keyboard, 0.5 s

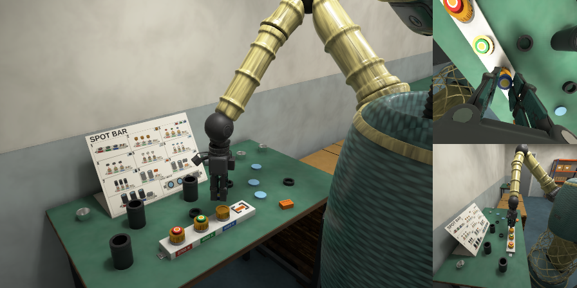R 7 572 886, 0 100 1, 14 -1 99, 27. Base. Camera 1496, 0 41 91, 100 0 0

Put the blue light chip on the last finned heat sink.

> a2 f7 s3 q2 x5
